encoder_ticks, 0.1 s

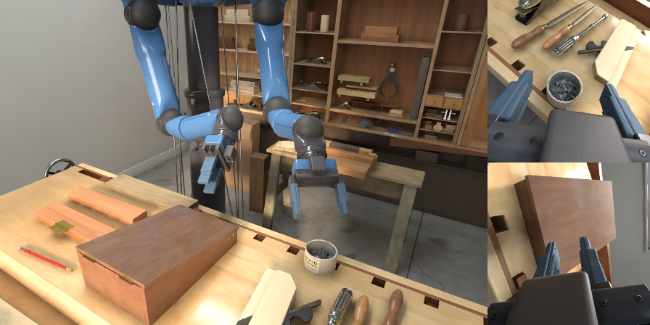R joints -32 12 100 -51 -77 -26, 610 -90 110, 77 -42 -48, 35 -35 87, 30. L joints -5 29 76 8 -47 -9, 789 128 111, 83 -18 -53, -21 -98 0, 91. Torso joints 719. Camera 1354 -178 512, -88 21 -42, 23 97 1
1689,2183,3182,1463,1176,1756,30,1989,2380,2908,2142,1511,1942,91,719

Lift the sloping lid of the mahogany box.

1690,2186,3189,1465,1170,1748,30,1990,2380,2918,2141,1501,1943,91,694
